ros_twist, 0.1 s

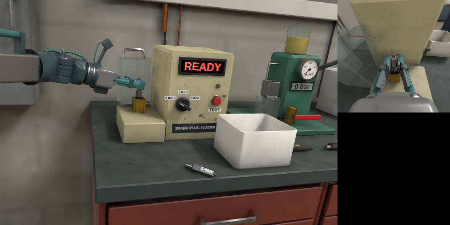R 650 -616 148, 17 -96 -21, -98 -17 0, 15. Camera -184 -465 320, 92 -28 -29, -27 -96 8

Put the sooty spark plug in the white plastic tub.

twist: {linear: {x: -0.022, y: -0.007, z: 0.124}, angular: {x: 0.04, y: -0.03, z: -0.04}}
gripper: {position: 0.001}
